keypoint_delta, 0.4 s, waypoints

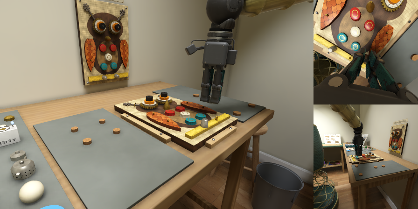R 162 147 501, 0 100 1, 47 -1 88, 13. Camera 1008, 1 34 94, 100 -3 0

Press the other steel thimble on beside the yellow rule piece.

R506507449507500509494501487
